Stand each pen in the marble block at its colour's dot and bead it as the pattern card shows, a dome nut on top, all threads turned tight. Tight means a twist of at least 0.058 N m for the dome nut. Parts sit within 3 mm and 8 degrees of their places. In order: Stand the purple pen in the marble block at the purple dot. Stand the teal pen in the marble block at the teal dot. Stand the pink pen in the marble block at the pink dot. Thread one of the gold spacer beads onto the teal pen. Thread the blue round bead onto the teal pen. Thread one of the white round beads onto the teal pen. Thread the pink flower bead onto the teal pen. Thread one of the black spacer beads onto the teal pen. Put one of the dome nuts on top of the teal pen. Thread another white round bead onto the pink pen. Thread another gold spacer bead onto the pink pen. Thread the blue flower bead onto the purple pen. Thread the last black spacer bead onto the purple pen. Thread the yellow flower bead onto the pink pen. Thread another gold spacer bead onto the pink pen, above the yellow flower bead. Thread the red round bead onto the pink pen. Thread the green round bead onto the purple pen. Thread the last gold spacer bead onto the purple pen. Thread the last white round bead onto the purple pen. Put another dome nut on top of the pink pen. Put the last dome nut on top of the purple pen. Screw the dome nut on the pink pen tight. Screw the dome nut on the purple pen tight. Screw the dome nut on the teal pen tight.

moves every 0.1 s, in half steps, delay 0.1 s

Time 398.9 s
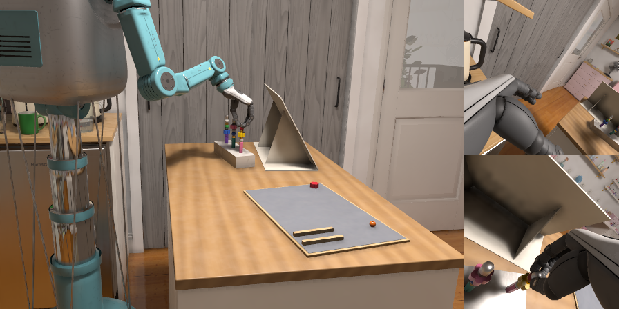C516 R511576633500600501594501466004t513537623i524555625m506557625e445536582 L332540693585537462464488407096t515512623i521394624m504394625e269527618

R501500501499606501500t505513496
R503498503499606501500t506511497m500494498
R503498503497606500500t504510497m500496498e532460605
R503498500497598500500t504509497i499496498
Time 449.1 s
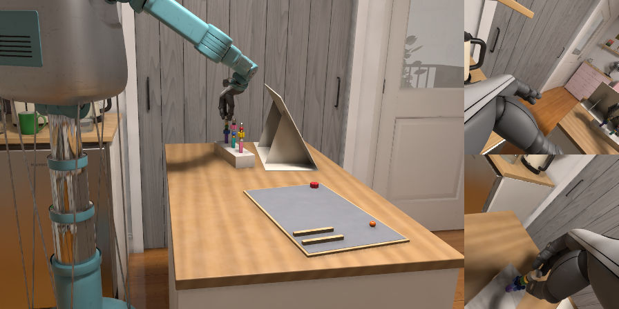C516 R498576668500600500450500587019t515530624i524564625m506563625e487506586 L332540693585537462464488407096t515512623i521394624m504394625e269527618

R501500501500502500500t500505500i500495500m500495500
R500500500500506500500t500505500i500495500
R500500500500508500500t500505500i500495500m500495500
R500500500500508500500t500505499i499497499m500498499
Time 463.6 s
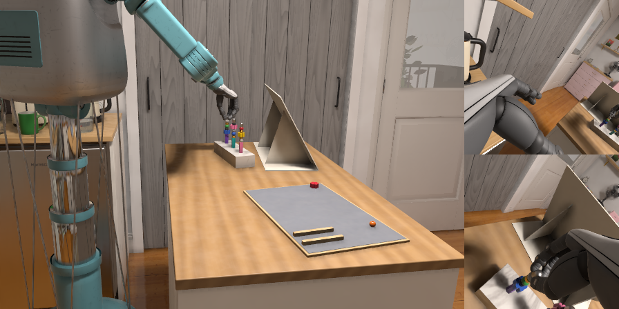C516 R497576668499600501595500532003t513538623i524557625m505555624e472522586 L332540693585537462464488407096t515512623i521394624m504394625e269527618

R500500503499608501500t503512496i498493498
R500500503497608500500i498494498
R498500504497608500500t504511496i499495498m500496498
R498500504497608500500t504509497i499496498m500497499
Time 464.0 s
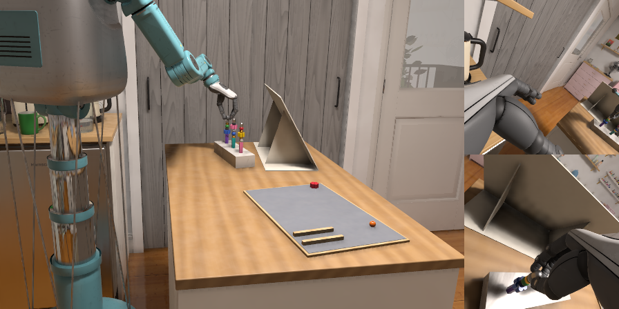C516 R498576669500600501590501456003t512538623i524557625m505555624e460525608 L332540693585537462464488407096t515512623i521394624m504394625e269527618

R500500503499608501500
R499498501499600501500t504508498
R496500501499564501500i499496499
Rt505510497m500494497
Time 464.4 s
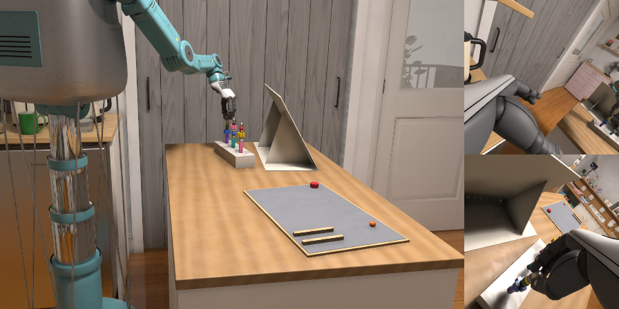C516 R498576669500600501543501410004t512537623i524556624m506557625e455515627 L332540693585537462464488407096t515512623i521394624m504394625e269527618

Rt505508498i499498500m500495498
Rt505505499i499499500m500496498
R499500501t505506498
Rt503506498
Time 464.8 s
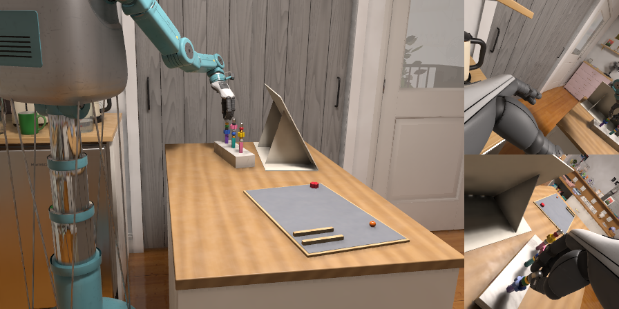C516 R497576669500600501542501409005t513537624i524557625m506557625e455515628 L332540692585537462464488407096t515512623i521394624m504394625e269527618

R499500501500498500500t500502499i500499499m500498499
R500500500500496500500t499500500i501500500m500499500
R500500500500494500500t499499500i500501500m500501500
R500500500500488500500t500498500i500502500m500502500
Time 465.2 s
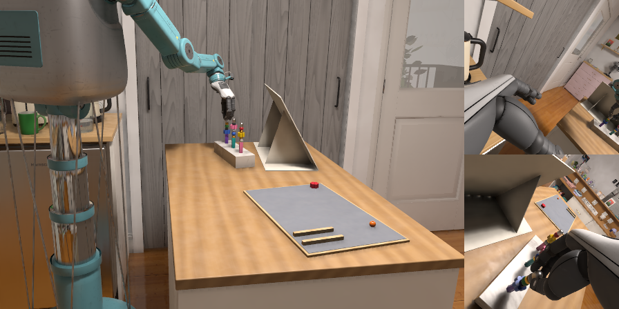C516 R497576669500600501544501410007t512536624i524557625m506558625e455516627 L332540693585537462464488407096t515512623i521394624m504394625e269527618

R500500500500456500500t500498500i500503500m500503500e508530455
R500500500500420500500t500496500i500505500m500504500
R497500497500398500500
R499500496500394500500t501497500
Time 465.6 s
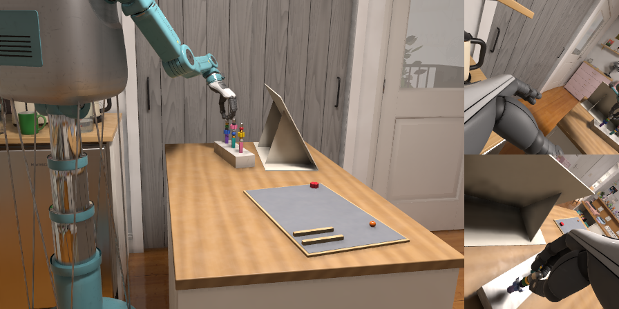C516 R497576669500600501582500443014t512532624i524562625m506562625e458524612 L332540693585537462464488407096t515512623i521394624m504394625e269527618

R497502497500394500500t502498500m500502500
R499502499500394500500i500501500m501501500e556496394
R501500499500394500500
R503498497501396501500
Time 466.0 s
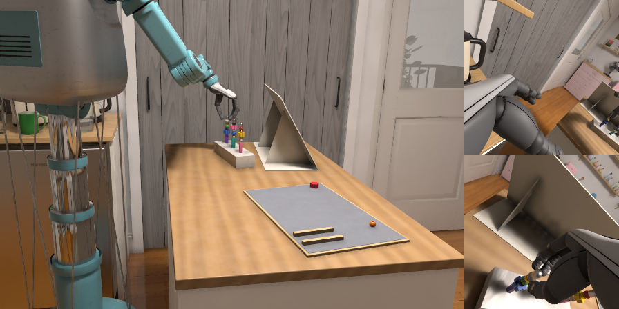C516 R497576668500600499598500518018t514531624i524563625m506563625e469524590 L332540693585537462464488407096t515512623i521394624m504394625e269527618

R503498497501396501500t501499500
R503498500501400501500
R503498500501434501500
R506498500501474501500
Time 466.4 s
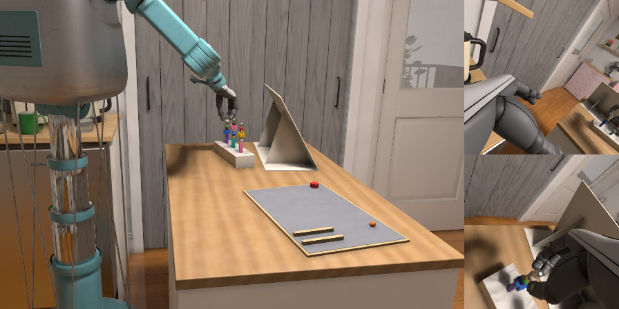C516 R497576668500600499566500575019t515530624i524564625m507563625e480515578 L332540692585537462464488407096t515512623i521394624m504394625e269527618

hold
hold
hold
hold
hold
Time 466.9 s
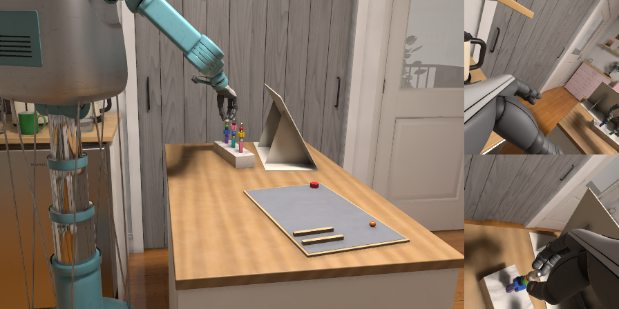C516 R497576668500600500565500576019t515530624i524564625m507563625e481514577 L332540693585537462464488407096t515512623i521394624m504394625e269527618

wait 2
R501500501500502500500t500503500i500496500m500495500
R500500503500506500500
R500500503500508500500t500503501i500496500m500495500
R499500501500508500500t500503501i500496500m500497500
R500500500500506500500t500503500m500498500
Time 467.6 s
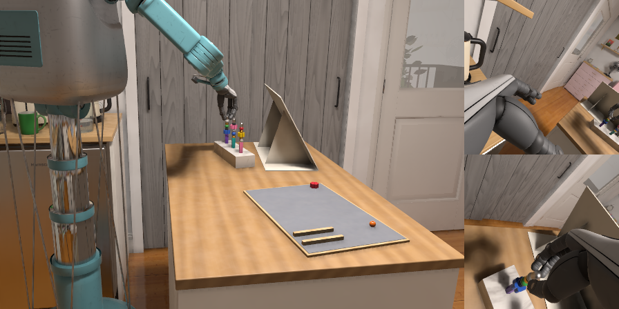C516 R497576668500600500568501573011t515532624i524560625m507558625e480515578 L332540693585537462464488407096t515512623i521394624m504394625e269527618

R500500500500506500500t500501500i499500500m500499500
R501500499500508500500t501509497i499497499m499495498
R501500499500514500500t502516495i498493498m499492497e497504505
R500500500500546500500t502518493i499491497m499491496
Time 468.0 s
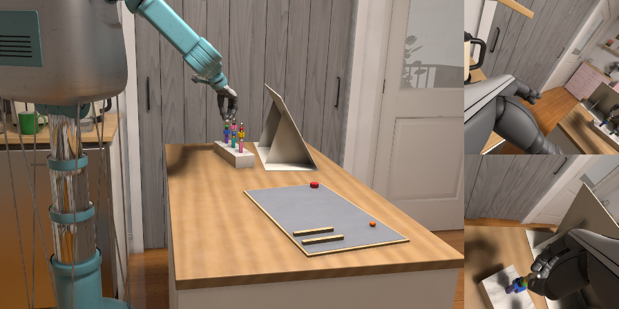C516 R497576668500600500572501569006t515536624i524558625m506556625e479516579 L332540693585537462464488407096t515512623i521394624m504394625e269527618

R500500500500582500500t501515495m500493497
R499500501500600500500
R499500501499604499500t502512496e442536589
R500498503499604499500t504511497i498495499m500495498
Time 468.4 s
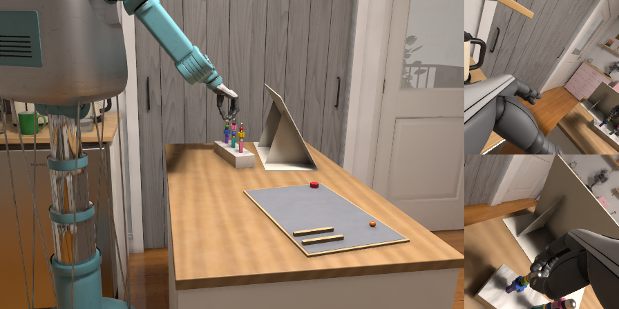C516 R497577668499600500598501518003t512537623i524556625m506555625e468525592 L332540693585537462464488407096t515512623i521394624m504394625e269527618

R501498504499604499500t504510497i498496499
R501500504500604500500t505508498i498496499m500497499
R501500504499604499500t506506498i499497498m500498499
R501500504499604499500t508504499i499498499
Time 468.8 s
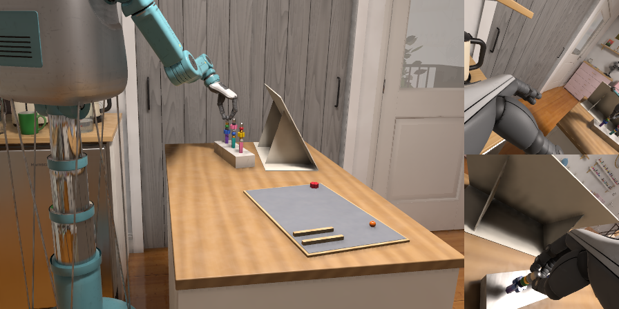C516 R498576669499600501584501445003t509538623i524557625m507555625e457524614 L332540692585537462464488407096t515512623i521394624m504394625e269527618

R500500503500598500500t506502500m499500500
R499498501500562500500
Rt506504500i499495499m500499500
R501498501499504499500t506504500i499496499
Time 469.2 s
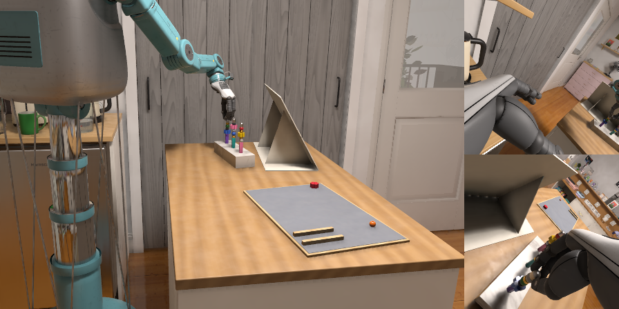C516 R497576669500600501542501409004t511537624i524558626m506554624e455515628 L332540693585537462464488407096t515512623i521394624m504394625e269527618

Rt505501500i499497499m500501500
R501500501
Rt503501499i500498499m500501500
R501500499500498500500t499501500i500499500m500499500
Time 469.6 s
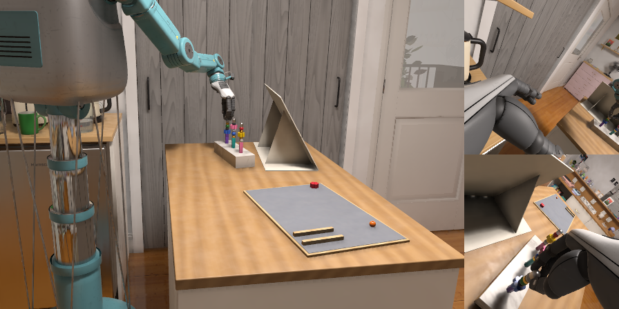C516 R497576669500600500542500409006t514536624i524559626m506554624e455515628 L332540693585537462464488407096t515512623i521394624m504394625e269527618

R501500499501494501500t497501500i501500500m500499500
R500500500500492500500t498500500i500501500m500501500
R500500500500488500500t499499500i500502500m500502500
R500500500500460500500t500498500i499503500m500503500e507528459
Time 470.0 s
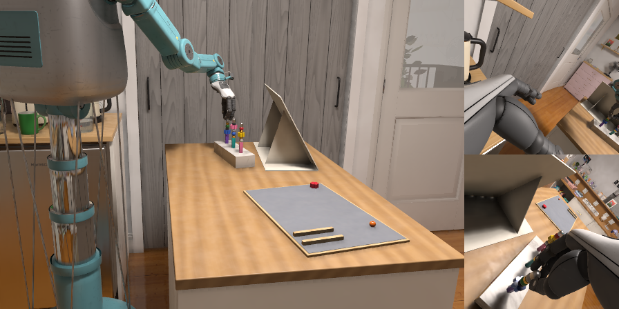C516 R497576669500600501546500411007t512535624i524560626m506554624e455516626 L332540693585537462464488407096t515512623i521394624m504394625e269527618

R501500499500428500500t500495500i499505500m500508501
R497502497500412500500t502495500i500503500m501510501
R497502497499408501500t502497500
R499500499500408500500t502499500m500503500
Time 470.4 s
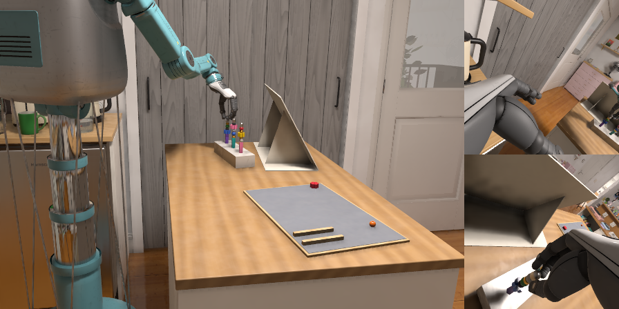C516 R497576669500600501584500446018t513530624i524564626m506563625e459525609 L332540692585537462464488407096t515512623i521394624m504394625e269527618

R499500499500410500500e543506406
R500500497500410500500t501500500
R500500497501416501500
R499500499501448501500
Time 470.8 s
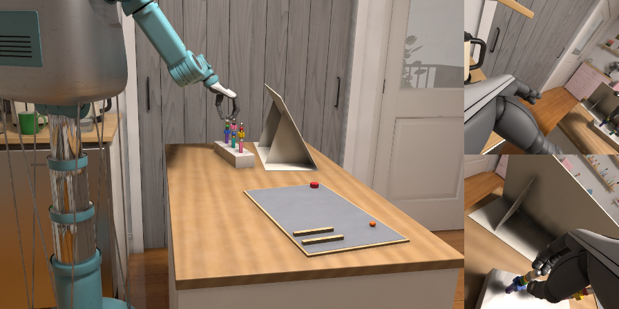C516 R497576668500600500599500510019t514530624i524564626m506564625e468525590 L332540693585537462464488407096t515512623i521394624m504394625e269527618

R500500500501482501500
Ri500500499
R503498503500500500500
hold
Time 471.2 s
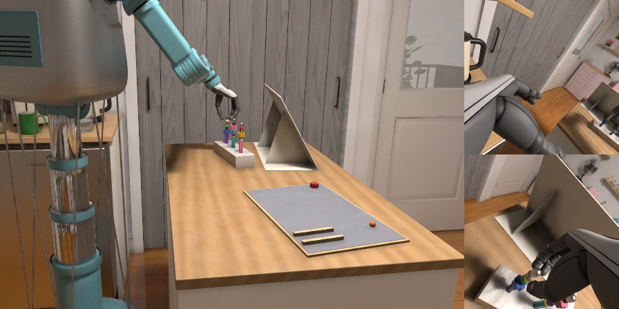C516 R497576668500600500597500525019t515530624i524564625m506564625e470524588 L332540693585537462464488407096t515512623i521394624m504394625e269527618

R501500499
Rt500503500i500498500m500498500
R501500504500504500500t500505500i500496500m500496500
R504500507500506500500m500496500
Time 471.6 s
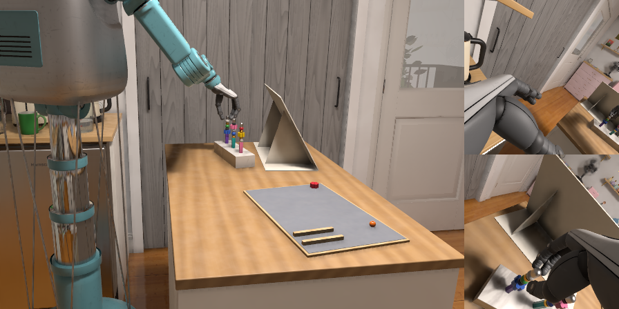C516 R497576668500600500597500525017t515531624i524563625m506563625e470524589 L332540693585537462464488407096t515512623i521394624m504394625e269527618

R502500506500508500500t500505500i500496500m500496500
R501500501500508500500i500496500m500496500
R500500500500508500500t501503499i499500500m500499500
R500500500500506500500t501511496i499497499m500496498
